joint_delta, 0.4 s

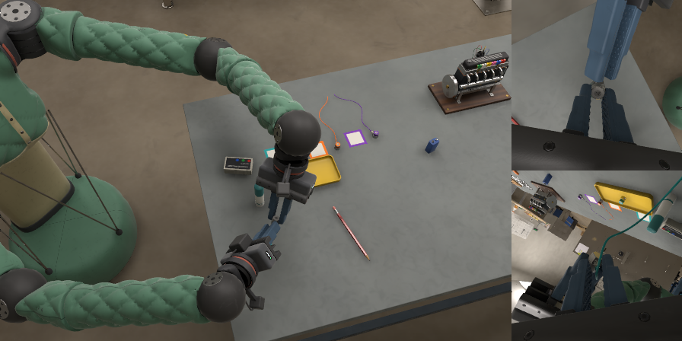R joints 72 3 -40 55 102 -80 74, 987 172 230, -14 91 -40, -63 -39 -67, 14. L joints 81 32 -55 70 89 -98 -43, 981 207 235, 8 -41 -91, -98 -18 0, 14. Torso joints 582. Camera 1230 -155 1108, -34 41 -84, 80 60 -3

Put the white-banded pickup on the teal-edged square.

R492487530496470482001500 L500500500500500500500486
